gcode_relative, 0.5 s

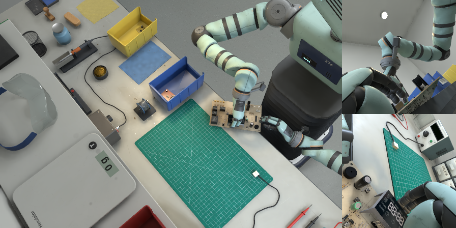R 465 -76 32, 12 -13 -98, 77 64 1, 25, tips 13 19 104, 18 56 105, 4 57 105. L 374 3 5, 34 -84 -42, -16 39 -91, 31, tips 13 -18 105, 18 -62 105, 4 -62 105. Camera 928 229 1197, -23 -38 -90, -77 64 -8

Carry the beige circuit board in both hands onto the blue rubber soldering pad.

T1 G91 G1 X-0.1 Y-0.4 Z-0.1 A0.0 B0.0 C0.0 S10.2
T2 G91 G1 X8.0 Y-20.7 Z0.4 A0.0 B0.0 C0.0 S17.3
T2 M100 (thumb) 0.2 -5.3 0.0
T2 M100 (index) 0.0 5.4 0.0
T2 M100 (middle) 0.0 5.8 0.0
